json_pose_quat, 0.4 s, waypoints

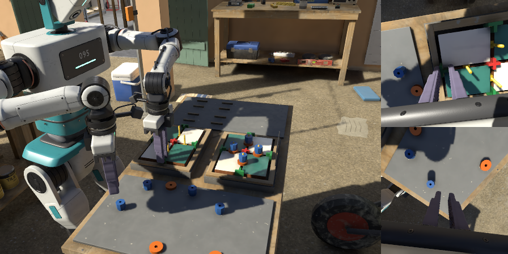R 477 -321 126, 0 0 -100, 60 -80 0, 18. L 463 -63 52, -1 -1 -100, -14 99 -1, 20. Camera 969 -827 659, -40 78 -48, 90 44 -4
{"right": {"position": [0.477, -0.321, 0.126], "rotation": [0.000, 0.949, 0.316, -0.002], "gripper": 0.018}, "left": {"position": [0.463, -0.063, 0.052], "rotation": [0.005, 0.070, -0.998, 0.003], "gripper": 0.020}}

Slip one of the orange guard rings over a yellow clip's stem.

{"left": {"position": [0.463, -0.063, 0.055], "rotation": [0.006, 0.070, -0.998, 0.003], "gripper": 0.029}}
